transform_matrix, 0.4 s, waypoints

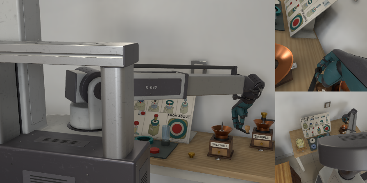R 664 -470 108, -12 -7 -99, 85 50 -14, 14, tips 15 34 122, 24 63 123, 6 62 122, -8 28 64, -17 31 56. Base. Camera -942 -459 594, 94 28 -21, 29 -96 0
matrix: -0.507 0.854 -0.115 0.664 0.862 0.501 -0.075 -0.470 -0.006 -0.137 -0.991 0.108; gripper: 0.014; thumb: 0.015 0.034 0.122; index: 0.024 0.063 0.123; middle: 0.006 0.062 0.122; ring: -0.008 0.028 0.064; little: -0.017 0.031 0.056
base: 0.000 0.000 0.000

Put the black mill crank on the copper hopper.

matrix: -0.860 0.505 -0.069 0.645 0.510 0.853 -0.114 -0.459 0.001 -0.133 -0.991 0.124; gripper: 0.000; thumb: 0.017 0.051 0.115; index: 0.022 0.054 0.121; middle: 0.006 0.056 0.120; ring: -0.008 0.028 0.063; little: -0.016 0.030 0.057
